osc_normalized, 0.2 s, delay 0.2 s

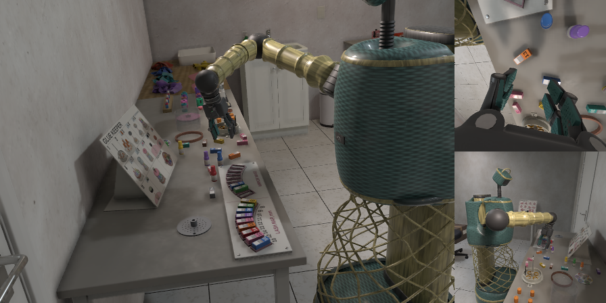R 516 -368 899, -22 -15 -96, 85 -52 -11, 61. Base. Camera 790 1151 1449, -17 -91 -38, -97 22 -9

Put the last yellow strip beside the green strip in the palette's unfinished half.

[-0.017, -0.318, -0.013, -0.096, 0.006, -0.168, -0.09, 0.000, 0.000, 0.000]
